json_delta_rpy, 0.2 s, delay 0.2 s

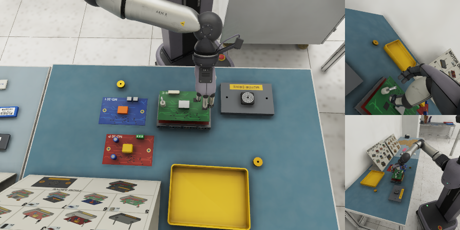R 482 -267 134, 0 0 -100, 86 -51 0, 37, tips 12 15 104, 20 64 105, 5 64 105, -8 34 55. Base. Camera 717 -472 775, -34 13 -93, 47 88 -5

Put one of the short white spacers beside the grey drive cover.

{"arm": {"position": {"x": -0.1, "y": -0.2, "z": -15.1}, "grip": 0.00, "thumb": {"thumb_x": 1.4, "thumb_y": 11.2, "thumb_z": -5.0}, "index": {"index_x": -0.5, "index_y": -6.9, "index_z": -2.4}, "middle": {"middle_x": 0.0, "middle_y": -5.8, "middle_z": -1.7}, "ring": {"ring_x": 0.0, "ring_y": 0.0, "ring_z": -0.7}}}
